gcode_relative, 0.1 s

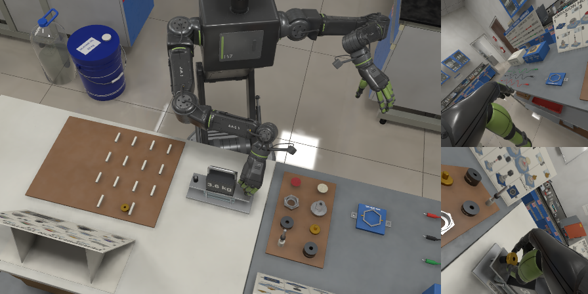R 597 -39 104, -7 -27 -96, 97 -25 0, 12, tips 13 27 124, 15 64 126, 6 45 62, -10 43 56, -22 42 51. L 399 422 270, 22 13 -97, -83 -49 -26, 96, tips 15 12 123, 21 -106 124, 4 -106 125, -13 -107 122, -28 -104 102. Base. Camera 1348 -259 1510, -55 9 -83, 13 99 2

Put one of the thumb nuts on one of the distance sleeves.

T1 G91 G1 X0.0 Y0.0 Z0.0 A0.0 B0.0 C0.0 S0.3
T1 M100 (thumb) -4.1 -27.9 15.8
T1 M100 (index) -5.9 28.8 19.2
